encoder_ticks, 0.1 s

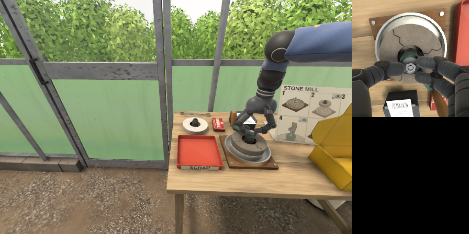R joints 128 44 -120 114 -78 23 72, 690 -272 925, 0 -1 -100, 10 100 -1, 18, tips 0 -21 159, 15 20 160, -15 19 160. Torso joints 496. Base. Head 7 32. Camera 144 5 1333, 84 10 -54, 12 -99 0
3505,2546,685,3349,1162,2309,2862,18,0,-21,159,15,20,160,-15,19,160,496,0,0,2048,2126,2417

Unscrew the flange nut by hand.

3495,2550,700,3346,1151,2308,3126,18,0,-20,159,15,20,160,-15,19,160,494,0,0,2048,2126,2417
